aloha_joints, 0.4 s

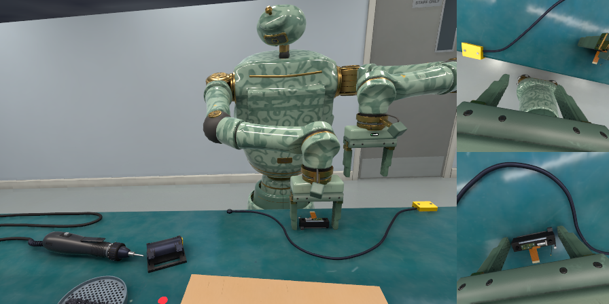R joints 89 1 -80 63 107 -110 96, 581 18 12, 0 0 -100, 0 -100 0, 86. L joints 110 42 -95 113 125 -105 104, 487 167 107, 0 -1 -100, 0 -100 1, 83. Torso joints 195. Camera 1141 -128 392, -94 -9 -31, -7 100 -6
[1.919, 0.737, -1.661, 1.975, 2.187, -1.825, 1.811, 0.75, 1.545, 0.023, -1.400, 1.108, 1.859, -1.925, 1.678, 0.78, 0.195]

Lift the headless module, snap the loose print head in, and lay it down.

[1.920, 0.711, -1.661, 1.956, 2.189, -1.823, 1.817, 0.75, 1.572, 0.032, -1.394, 1.128, 1.899, -1.955, 1.705, 0.78, 0.195]
